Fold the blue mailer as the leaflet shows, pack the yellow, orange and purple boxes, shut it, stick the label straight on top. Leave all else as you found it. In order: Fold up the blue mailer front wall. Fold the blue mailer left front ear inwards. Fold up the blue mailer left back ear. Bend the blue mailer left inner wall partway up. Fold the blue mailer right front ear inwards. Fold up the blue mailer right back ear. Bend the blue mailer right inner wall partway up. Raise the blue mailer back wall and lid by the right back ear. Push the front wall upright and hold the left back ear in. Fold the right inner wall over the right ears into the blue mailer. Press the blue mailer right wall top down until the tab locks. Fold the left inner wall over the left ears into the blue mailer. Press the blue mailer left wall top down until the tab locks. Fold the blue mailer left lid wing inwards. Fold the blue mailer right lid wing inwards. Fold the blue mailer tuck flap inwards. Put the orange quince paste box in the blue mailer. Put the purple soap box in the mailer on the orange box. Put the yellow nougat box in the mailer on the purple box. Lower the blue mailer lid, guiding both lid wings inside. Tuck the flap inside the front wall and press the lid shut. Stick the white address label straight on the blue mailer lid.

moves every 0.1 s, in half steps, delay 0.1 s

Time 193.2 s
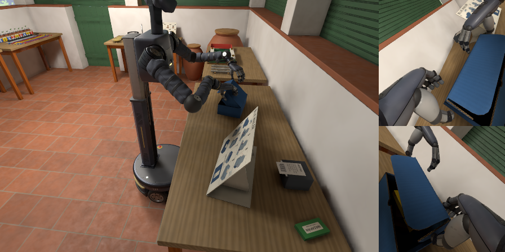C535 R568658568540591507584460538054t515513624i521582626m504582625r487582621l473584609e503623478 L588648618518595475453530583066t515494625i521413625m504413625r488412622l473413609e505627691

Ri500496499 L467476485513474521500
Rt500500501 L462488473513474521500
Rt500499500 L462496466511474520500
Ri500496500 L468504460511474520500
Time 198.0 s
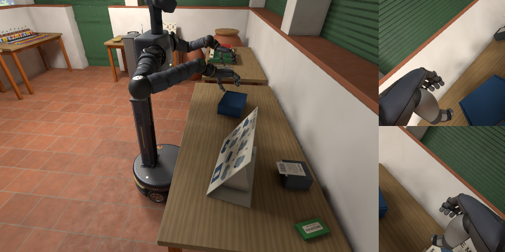C535 R552610503542590510588457521054t515512624i521581626m504582625r487582621l473584609e449584441 L571615620536591478422542547056t515489624i521418625m504418625r488417622l473415609e495610706

L501482505
hold
hold
hold
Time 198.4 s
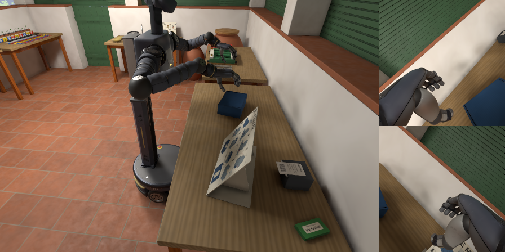C535 R552610503542590510588457521054t515512624i521581626m504582625r487582621l473584609e449584441 L571611622537590477423543547056t515489624i521418625m504418625r488417622l473415609e494607708

hold
hold
L499498502
hold
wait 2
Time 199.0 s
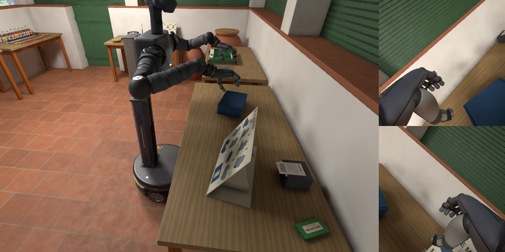C535 R552610503542590510588457521054t515512624i521581626m504582625r487582621l473584609e449584441 L571610622537590477423543547056t515489624i521418625m504418625r488417622l473415609e494607708

B500500498
B498500492
B496500482
L498498499 B494500472
L498498496 B493500463
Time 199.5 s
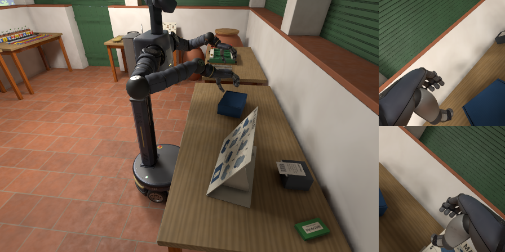C535 R550610501542590509588457519054t515512624i521581626m504582625r487582621l473584609e445584441 L571611619536590476424543549056t515489624i521418625m504418625r488417622l473415609e497607707

R498498496 B491500455
R499500497500502500500 B489501448
R498500499 B488501442
L498498499 B486501436
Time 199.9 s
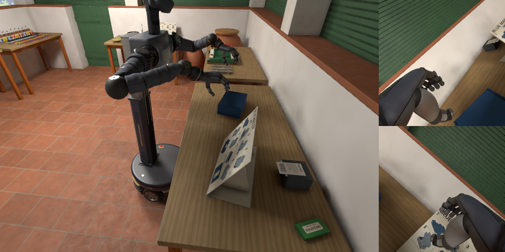C535 R534610487543590503590457506054t515512624i521581626m504582625r487582621l473584609e422584442 L571611601533590472431543558056t515489624i521418625m504418625r488417622l473415609e509607698

B485501431
B485501427
B484501424
R498500499 B483501421
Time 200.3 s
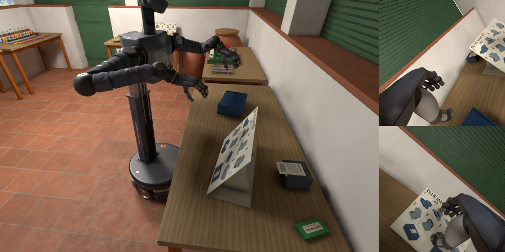C535 R505610471543590494589457487054t515512624i521581626m504582625r487582621l473584609e387584451 L566610574526590466445543571056t515489624i521418625m504418625r488417622l473415609e526607682

B483501420
B484501420
B484501422
B484501424
